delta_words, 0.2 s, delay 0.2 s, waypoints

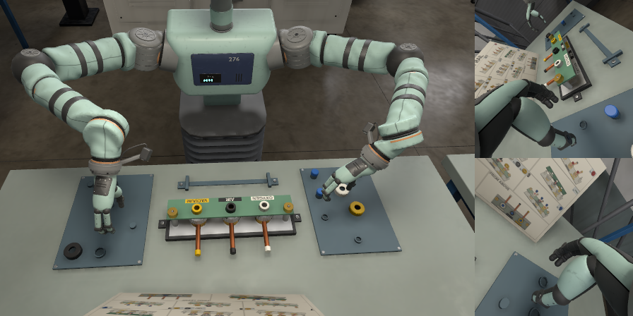R -265 655 389, -1 100 1, -17 1 -99, 53, tips 13 6 104, 20 72 106, 5 72 105. L 266 657 469, 0 100 0, 91 1 41, 54, tips 13 -6 105, 20 -73 106, 6 -72 105. Base. Camera 771, 2 75 66, 100 -2 0

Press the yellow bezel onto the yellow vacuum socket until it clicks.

R left 47 down 4 near 14 ccw 7t500500500i500500500m500499500 L right 47 down 6 away 8 ccw 3 open 1t500500500i500500500m500500500 B500501500
